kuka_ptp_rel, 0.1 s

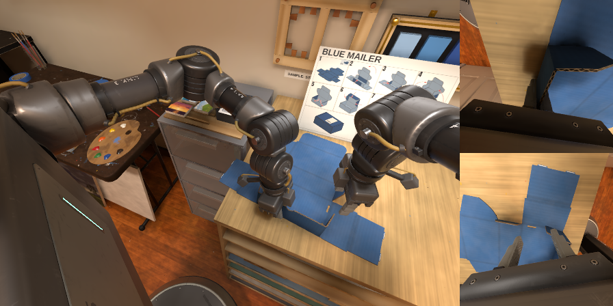R joints 103 6 -119 77 -65 17 31, 591 -94 74, 3 0 -100, -74 -67 -2, 57. L joints 83 10 -100 100 -67 -13 106, 476 2 -3, 9 -23 -97, 95 32 1, 3. Torso joints 763. Base. Camera 205 -134 584, 39 52 -76, 77 -63 -3

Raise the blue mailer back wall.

R: PTP_REL {A1 0.94, A2 -0.90, A3 -2.10, A4 -0.98, A5 1.96, A6 1.54, A7 -6.07}
L: PTP_REL {A1 0.06, A2 -0.02, A3 0.03, A4 0.03, A5 -0.06, A6 0.05, A7 0.07}
L: GRIP(0.0)
